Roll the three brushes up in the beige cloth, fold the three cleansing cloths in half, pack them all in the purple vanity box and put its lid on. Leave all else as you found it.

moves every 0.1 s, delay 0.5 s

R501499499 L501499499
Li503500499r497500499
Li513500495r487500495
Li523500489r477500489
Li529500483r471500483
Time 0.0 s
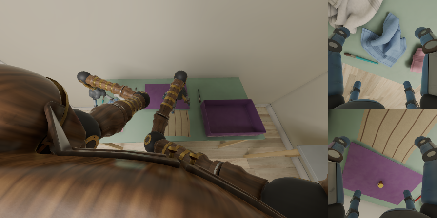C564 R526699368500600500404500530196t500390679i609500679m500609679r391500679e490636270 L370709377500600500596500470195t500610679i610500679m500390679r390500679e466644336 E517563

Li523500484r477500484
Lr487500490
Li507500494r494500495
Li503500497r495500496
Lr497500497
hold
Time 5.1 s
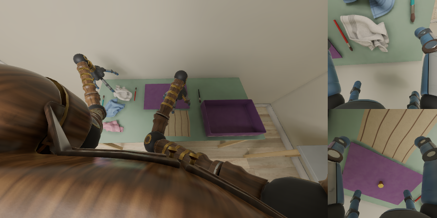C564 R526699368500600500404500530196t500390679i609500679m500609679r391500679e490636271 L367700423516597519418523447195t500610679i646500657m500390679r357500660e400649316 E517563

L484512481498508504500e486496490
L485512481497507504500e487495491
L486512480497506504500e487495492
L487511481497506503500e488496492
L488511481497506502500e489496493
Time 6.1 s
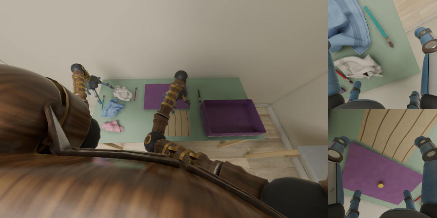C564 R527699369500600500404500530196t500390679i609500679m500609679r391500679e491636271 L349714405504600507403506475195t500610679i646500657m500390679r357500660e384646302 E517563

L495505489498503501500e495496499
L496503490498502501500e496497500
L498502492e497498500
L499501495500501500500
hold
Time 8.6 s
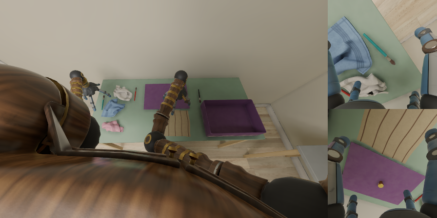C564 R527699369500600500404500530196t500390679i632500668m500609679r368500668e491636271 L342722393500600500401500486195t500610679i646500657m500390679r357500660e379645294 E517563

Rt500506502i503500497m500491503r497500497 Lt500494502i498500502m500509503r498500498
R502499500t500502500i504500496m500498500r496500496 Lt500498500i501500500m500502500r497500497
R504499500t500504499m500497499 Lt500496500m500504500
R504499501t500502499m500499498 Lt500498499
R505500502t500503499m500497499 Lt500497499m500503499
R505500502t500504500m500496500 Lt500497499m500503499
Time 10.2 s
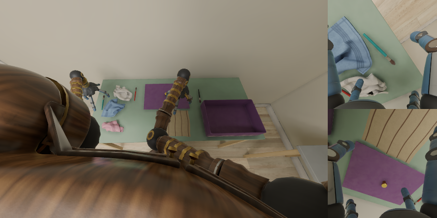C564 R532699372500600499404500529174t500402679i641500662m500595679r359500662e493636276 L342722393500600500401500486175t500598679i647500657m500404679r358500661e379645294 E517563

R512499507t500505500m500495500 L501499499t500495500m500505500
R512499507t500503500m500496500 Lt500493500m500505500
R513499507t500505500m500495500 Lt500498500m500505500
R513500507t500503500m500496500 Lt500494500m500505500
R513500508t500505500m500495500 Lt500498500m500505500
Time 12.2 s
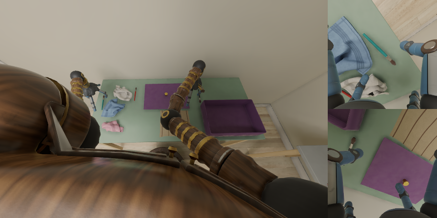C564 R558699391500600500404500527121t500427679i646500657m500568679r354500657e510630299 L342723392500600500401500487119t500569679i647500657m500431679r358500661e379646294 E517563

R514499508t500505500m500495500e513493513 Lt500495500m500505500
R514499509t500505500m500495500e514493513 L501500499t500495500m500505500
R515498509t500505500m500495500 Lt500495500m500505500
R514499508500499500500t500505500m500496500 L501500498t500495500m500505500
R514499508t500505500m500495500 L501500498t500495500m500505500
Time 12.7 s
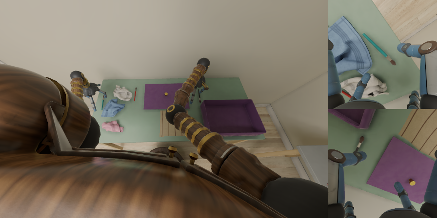C564 R566699397500600500403500526107t500436679i646500657m500561679r354500657e517628305 L343723392500600500401500487104t500562679i647500657m500438679r358500661e379646294 E517563

R514499508t500505500m500496500 L501501499t500496500m500505500
R514499507t500505500m500495500 L501501499t500495499i498500501m500507499r497500497
R513499507t500505500m500496500 L500501499t500486496i495500504m500520494r500500499
R513499507t500505500m500495500 L501502498t500496500i500500499m500504500r496500497
R512499507t500505499m500495498 L501503498t500498499i502500499m500502499
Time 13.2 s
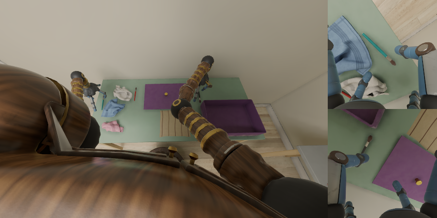C564 R574699402500600499403500525092t500443679i646500657m500554679r354500657e524625311 L342724393500600500401500487089t500554679i647500657m500445679r358500661e379646294 E517563

R512499506t500505499i499500501m500494499r501500501 L501504499t500500497m500498497
R511499506501499500500t500514496i497500503m500481494r504500504 L501504499t500497499i499500501m500505498r497500497
R511499506t500503497i500500501m500495494r501500500 L501504499t500499498i499500501m500501498r497500497
R510498506t500502494r499500499 L501504499500501500500t500498498
R511498505t500498495m500504496 L501504499t500494497i501500499m500508496r499500499
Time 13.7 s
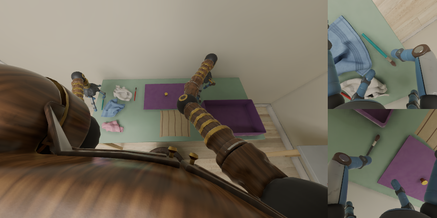C564 R581699407500600499403500525077t500451679i646500657m500548679r354500657e531622316 L342725393500600500401500487062t500542677i643500660m500460676r360500663e379646294 E517563

R510499504t500502494m500500494 L501504498t500500498i502500498m500500498r496500497
R509500504t500505493m500497494r497500497 L501505498t500498495m500502494
R508499504t500505494m500497494 L501504499t500499495m500500495
R508498504t500503496m500496496 L501504499t500496494m500502494
R506499503t500501498m500496498 L500504499t500497495m500504495
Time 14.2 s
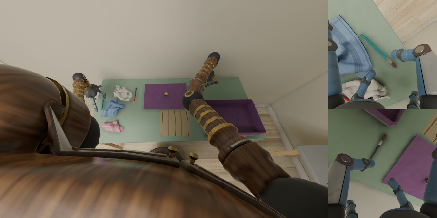C564 R587699411500600500403500524057t500460674i646500658m500536672r358500661e538619319 L342728393500600500401500487062t500541674i644500660m500459674r358500661e380646295 E517563

R506499502t500501498m500496499 L500503498t500495495m500504496
R506499502t500503499m500495500 L501502499t500493497m500504498
R505499501t500506499m500495500 L501502499t500492499m500504499
R504499500500499500500t500504500m500495500 L501502499t500494500m500506500
R504499500t500505500m500494500 L500501498t500495500m500505500
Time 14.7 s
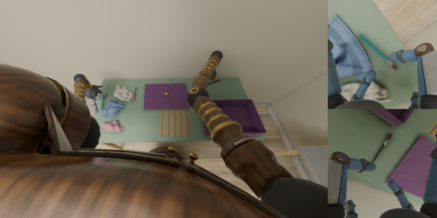C564 R591699414500600500403500524049t500465665i646500658m500534664r357500660e544617322 L343731393500600500401500488053t500536668i646500658m500464667r354500658e380646296 E517563

Rt500503499m500498498 L501500498t500496500m500505500
R501499499t500507496i498500502m500491494r499500499 L501500498t500498499m500503498
Rt500502500i500500499m500498500r497500497 Lt500495497i496500504m500508496r505500504
Rt500501500m500499500 Lt500499500i500500499m500502500r501500500
Rt500504498i498500502m500493497r499500499 Lt500498499i499500500m500502499r501500500
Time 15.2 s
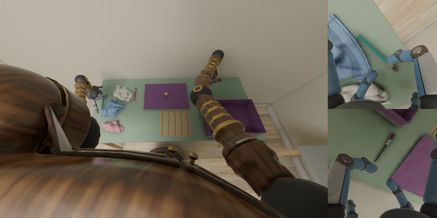C564 R594699416500600500403500524037t500470663i646500658m500527663r357500661e547615323 L342734393500600500401500488037t500527663i646500658m500470663r354500657e381646296 E517563

Rt500500501i503500497m500501501r496500496 Lt500496498i496500503m500506497r504500504
Rt500503499i503500498m500495498r497500498 Lt500501501i502500499m500500501r498500499
Rt500499502i504500496m500505503r495500495
R501499497i504500496 Lr497500497
R501498497r497500497e500496502
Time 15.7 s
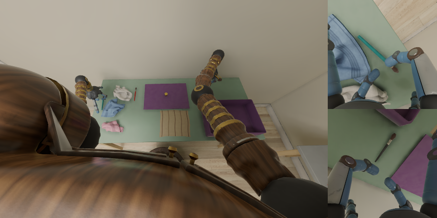C564 R594699417500600500403500524027t500475662i643500660m500521661r358500662e548615323 L342734393500600500401500488024t500521661i644500660m500478661r357500660e381646296 E517563

Rt500500501e501495503
Rm500501501
R501499498
hold
L501499499
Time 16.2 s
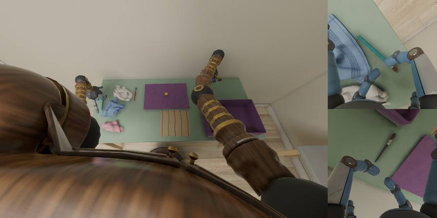C564 R594699416500600500403500524024t500477662i644500659m500521661r356500659e548615323 L342734393500600500401500488024t500522663i646500658m500478662r355500658e381646296 E517563

L501501499
L501504499
L501507500
L501509500
L501510501
L501511500
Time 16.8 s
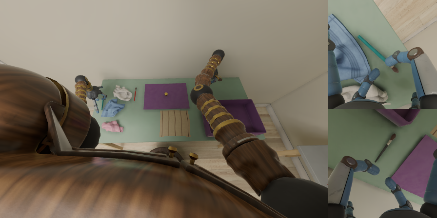C564 R594699416500600500403500524026t500477663i646500657m500523663r354500657e547614324 L342734393500600500401500488025t500522663i646500658m500478662r354500658e381646296 E517563

L501510500
L501509500
L501507500
L501505499
L500503498
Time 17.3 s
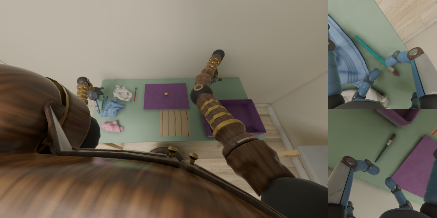C564 R594699416500600500403500524026t500477663i646500657m500523663r354500657e547614324 L343740393501600500401501488025t500522663i646500658m500478662r354500657e381646298 E517563

L500502499
L501501499
L501501498
L501500498
hold
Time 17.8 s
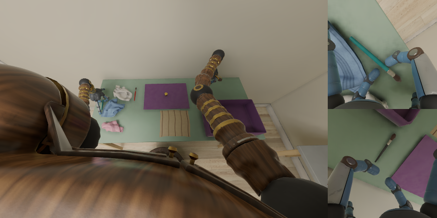C564 R594699416500600500403500524026t500477663i646500657m500523663r354500657e547614324 L343745394501600500401501488025t500522663i646500658m500478662r354500657e382645301 E517563

L501499499
hold
hold
Lt500498500m500502500
Lt500495500m500504500
Lm500505500
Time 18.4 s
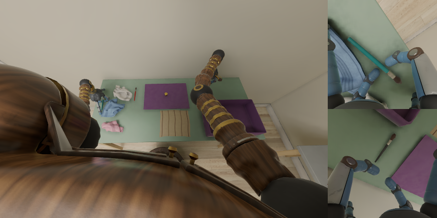C564 R594699416500600500403500524026t500477663i646500657m500523663r354500657e547614324 L343746394500600500401500488025t500522663i646500658m500478662r354500657e383645301 E517563

Lt500495500m500505500
Lt500495500m500505500
Lt500495500m500505500
Lt500495500m500505500
Lt500499500m500501500
Lt500497498i498500501m500505497r503500503
Lt500497497i494500505m500506496r508500506
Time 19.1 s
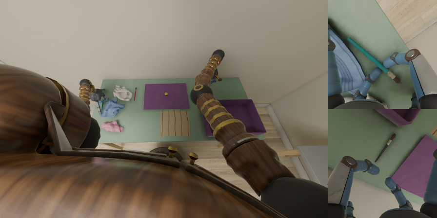C564 R594699416500600500403500524026t500477663i646500657m500523663r354500657e547614324 L343746394500600500401500488014t500516663i646500658m500483663r354500657e383645301 E517563

Lt500496497i492500506m500506496
Li492500506r508500506
Li492500506r508500506
Li492500506r508500505
Li492500506r508500505
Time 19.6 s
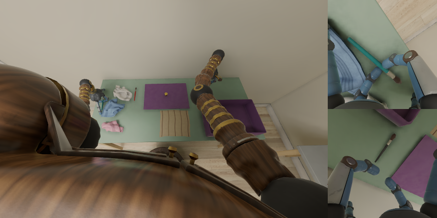C564 R594699416500600500403500524026t500477663i646500657m500523663r354500657e547614324 L343746394500600500401500488008t500513663i644500659m500486663r355500659e383645302 E517563

Li492500506r508500505
hold
L501500498
L501498498i492500506r507500504
L501494498
